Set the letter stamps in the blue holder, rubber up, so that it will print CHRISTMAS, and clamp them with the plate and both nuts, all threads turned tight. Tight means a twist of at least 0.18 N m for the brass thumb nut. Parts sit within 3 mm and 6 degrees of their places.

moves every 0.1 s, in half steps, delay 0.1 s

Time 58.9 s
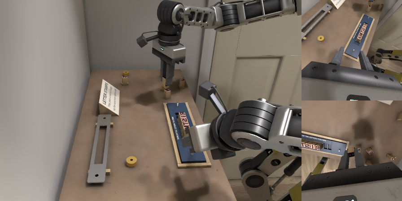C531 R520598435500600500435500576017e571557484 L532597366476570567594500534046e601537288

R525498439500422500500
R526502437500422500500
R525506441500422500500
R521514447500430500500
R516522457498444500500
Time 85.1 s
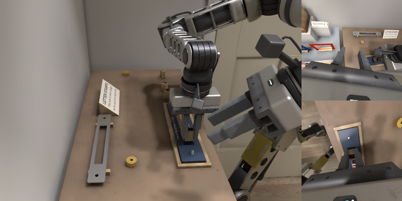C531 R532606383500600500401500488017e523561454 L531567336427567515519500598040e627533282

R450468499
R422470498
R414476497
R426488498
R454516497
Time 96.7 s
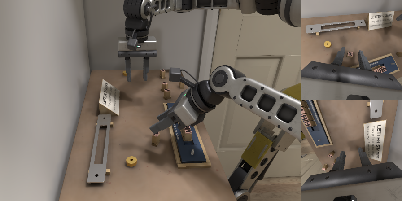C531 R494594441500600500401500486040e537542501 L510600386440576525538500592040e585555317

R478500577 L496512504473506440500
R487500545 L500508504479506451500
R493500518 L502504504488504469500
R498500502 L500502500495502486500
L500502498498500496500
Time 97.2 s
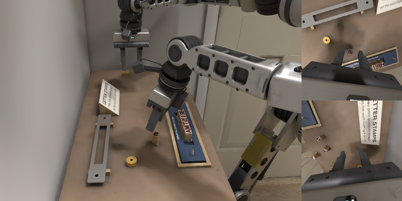C531 R490594455500600500401500486040e541539506 L509602387476596512543500590040e576547333

hold
hold
hold
hold
L500512500500498500500
L500526500500496500500
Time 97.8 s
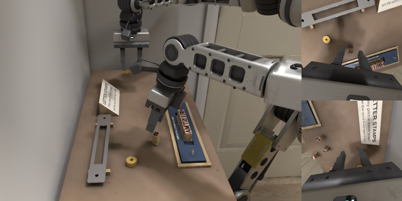C531 R490594455500600500401500486040e541539506 L509602387477597511543500590040e576547333

L500540500500494500500
L500546498
L500538498500498500500
L500522500
L500510500
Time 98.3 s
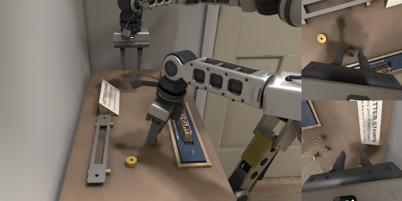C531 R490594455500600500401500486040e541539506 L509612387476597510539500592040e576552334

L500504500500498500474
hold
hold
hold
L500496500
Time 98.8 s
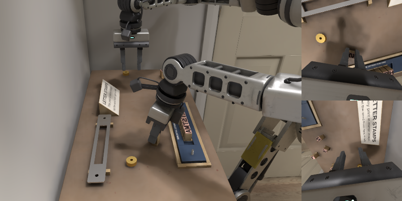C531 R490594455500600500401500486040e541539506 L509613387476597510539500592017e576552335

L500480500
L500460500
L502438498500494500500
L506428498500482500500
L514446497500460500500
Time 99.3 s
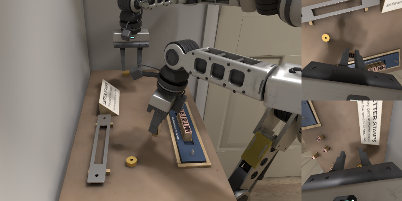C531 R490594455500600500401500486040e541539506 L509601386476597509533500594017e576546332

L522472495500440500500
L527490491500426500500
L529498492500422500500
L528500494500420500500
L530502494500420500500
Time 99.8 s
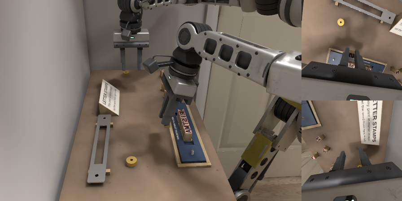C531 R490594455500600500401500486040e541539506 L517597384476596490462500592017e575544333

L530502494500420498500
L530500494500420498500
L532500494500420500500
L532500494500420500500
L534502496500420500500e495492512
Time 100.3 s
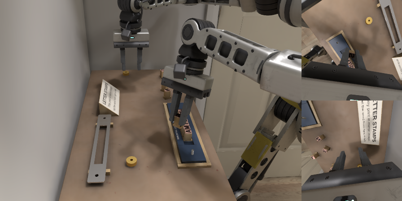C531 R490594455500600500401500486040e541539506 L525597383487597478413500549017e575547337

L534506496500422500500e494480508
L530514496498430500500e498494506
L524522497500440500500
L514518499500462500500
L506508498500484500500
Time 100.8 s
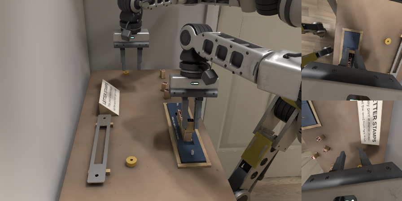C531 R490594455500600500401500486040e541539506 L532601382502597474400500493017e574547339

hold
hold
hold
L500504500
L500510498
L500524498
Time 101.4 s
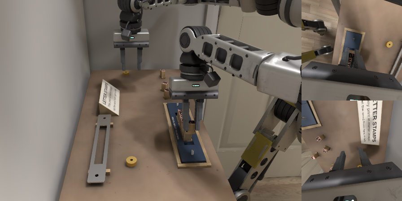C531 R490594455500600500401500486040e541539506 L532602382502597474400500492017e574547338

L498536498
L500536500
L500532500
L500522500
L500516500
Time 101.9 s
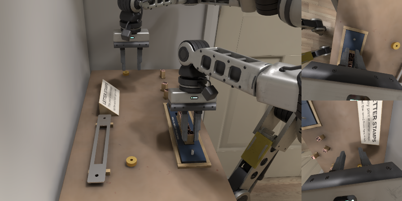C531 R490594455500600500401500486040e541539506 L532611382502597474400500492017e575551339

L500510500
hold
hold
L500500500500498500511
hold
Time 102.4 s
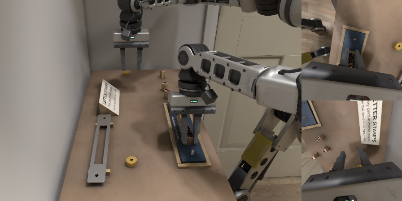C531 R490594455500600500401500486040e541539506 L532612382502597474400500491028e575552339

hold
hold
R502500502500498500500 L500496500
R506502506496486500500 L500484500
R513504515492472498500 L500468500500502500500
R525508525486452495500 L498452500500504500500
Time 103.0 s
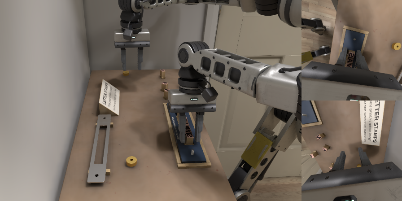C531 R492595457501600496404500472040e543538508 L532607382502597474400500492028e575550339

R534510534482434493500 L492444496498510500518
R540510538483426489500 L479460489492528500500
R542512540485424487500 L463482480486548501500
R542512542485422485500 L449496473484564503500
R542510544487422483500 L444500471482574505500
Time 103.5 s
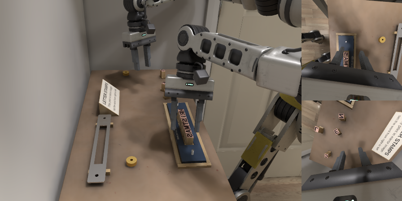C531 R502598467517598487438500421040e551533514 L525600378491594467403500525046e573543339

R542510544489422481500 L440502471481576509500
R541512546493422480500 L437504472483578511500
R543512548497424480500 L437504474485578513500
R541510548499424480500 L439502477487576515500
R536508544501430480500 L441502479489576517500
